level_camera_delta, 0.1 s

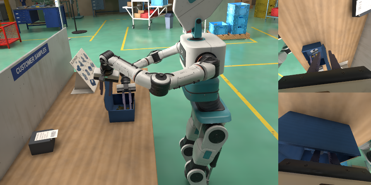R -124 795 1425, 5 77 -64, 100 0 8, 27. L -222 579 1231, -19 90 39, -98 -20 1, 34. Base. Camera 820, -3 43 90, 100 6 0

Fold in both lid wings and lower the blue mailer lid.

R500483503500500500500 B500500500
